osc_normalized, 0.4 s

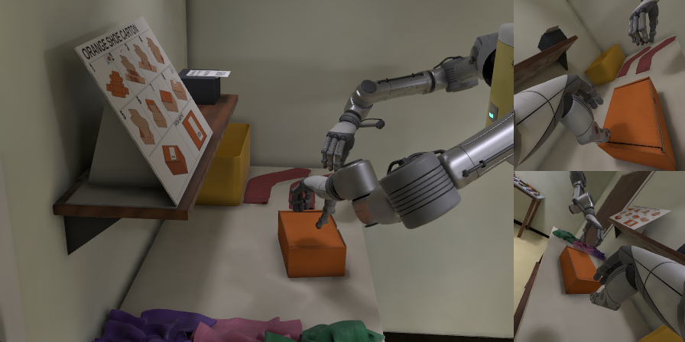R 444 -370 176, 21 36 -91, 45 79 42, 24, tips 15 30 134, 24 71 135, 6 71 135, -11 71 131. L 540 -60 164, 18 -29 -94, -53 78 -34, 52, tips 13 -17 134, 25 -85 135, 6 -84 135, -11 -85 131. Base. Camera 673 1338 803, 0 -94 -35, -100 -1 1

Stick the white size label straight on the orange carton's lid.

[0.000, 0.000, 0.000, 0.000, 0.000, 0.000, 0.53, 0.000, 0.000, 0.000, 0.000, 0.000, 0.000, 0.000, 0.000, 0.000, 0.000, 0.000, 0.000, 0.104, 0.077, -0.020, -0.069, -0.071, -0.366, 0.00, 0.000, 0.000, 0.000, 0.000, 0.000, 0.000, 0.000, 0.000, 0.000, 0.000, 0.000, 0.000, 0.000, 0.000, 0.000]
